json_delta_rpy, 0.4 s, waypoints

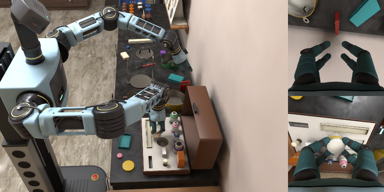R 509 -50 105, -1 1 -100, -11 99 1, 27, tips 19 -21 130, 19 22 130, -19 22 131, -19 -21 130. L 697 318 152, 50 7 -86, -13 99 0, 26, tips 19 21 131, 19 -21 131, -19 -21 131, -19 21 131. Base. Camera 421 -831 1013, 3 74 -68, 100 -4 0

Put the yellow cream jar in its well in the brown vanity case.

{"right": {"position": {"x": 29.6, "y": -22.0, "z": -22.7}, "rotation": {"roll": -0.4, "pitch": -0.4, "yaw": -5.7}, "grip": 0.11, "thumb": {"thumb_x": -0.5, "thumb_y": 14.2, "thumb_z": -4.5}, "index": {"index_x": 0.0, "index_y": -22.3, "index_z": -8.5}, "middle": {"middle_x": 0.0, "middle_y": -23.2, "middle_z": -9.0}, "ring": {"ring_x": 0.0, "ring_y": 21.4, "ring_z": -8.5}}, "left": {"position": {"x": 0.2, "y": -0.4, "z": 0.0}, "rotation": {"roll": 0.1, "pitch": 0.1, "yaw": -0.1}, "thumb": {"thumb_x": 0.0, "thumb_y": -0.3, "thumb_z": -0.5}, "index": {"index_x": 0.0, "index_y": -0.4, "index_z": -0.3}, "middle": {"middle_x": 0.0, "middle_y": 0.0, "middle_z": -0.4}, "ring": {"ring_x": 0.0, "ring_y": 0.0, "ring_z": -0.4}}, "base": {"forward": 0.0, "left": 0.2, "turn_left": 0.0}}
